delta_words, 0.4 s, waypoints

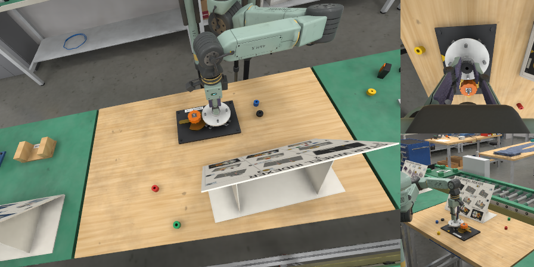R -26 579 436, 0 100 0, 7 0 -100, 25. Base. Camera 674, -12 86 49, 99 14 0

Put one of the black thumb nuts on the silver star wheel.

R right 1 down 1 near 1 cw 54 close 25
